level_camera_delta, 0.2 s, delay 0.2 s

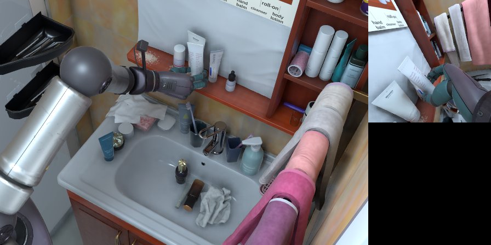R 81 1034 954, 55 42 72, 82 -12 -56, 31, tips 15 23 125, 24 68 125, 6 69 125, -10 42 56, -22 42 51. Camera 1542, 3 80 60, 100 -4 0

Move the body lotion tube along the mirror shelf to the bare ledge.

R607510471504471509485t503511497i499495499m500495498r500501500l500500500
